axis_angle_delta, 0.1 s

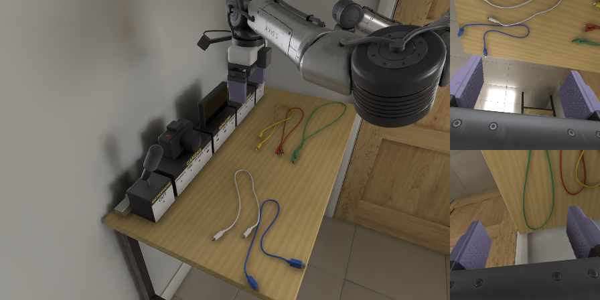R 434 -155 1047, 0 0 -100, 100 -9 0, 94. L 559 311 1162, 0 0 -100, 0 -100 0, 94. Base. Camera 300 910 1493, 37 -69 -62, -89 -46 -2

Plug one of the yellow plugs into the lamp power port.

right position: 0.0 0.0 0.0; rotation: -0.41 0.09 -0.91 0.1
left position: 0.0 0.0 0.0
base: 1.5 0.0 1.7
